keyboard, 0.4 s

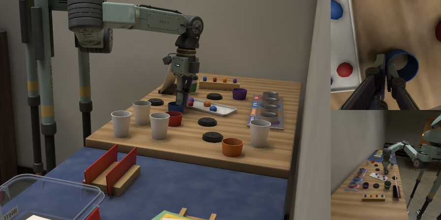R 62 407 1387, -8 99 -10, -60 -12 -79, 1. Base. Camera 445, 1 30 95, 100 -3 0

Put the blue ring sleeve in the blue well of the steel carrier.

> d43 r32 w13 q3 x1
